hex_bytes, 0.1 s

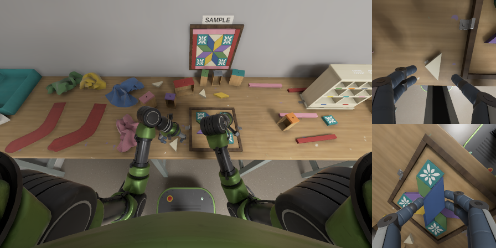R 185 653 340, 17 97 16, -69 23 -68, 37, tips 0 -28 145, 12 26 146, -12 27 146. L -67 675 294, 2 100 1, 100 -2 -7, 68, tips 0 43 145, 12 -42 147, -12 -41 146. Base. Head 0 60. Camera 747, 0 87 50, 100 0 0

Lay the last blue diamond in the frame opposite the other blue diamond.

7FD82D88D800800800D2A800800800800800800800800800800800800800800800757800800800800800800800800800800800800800800
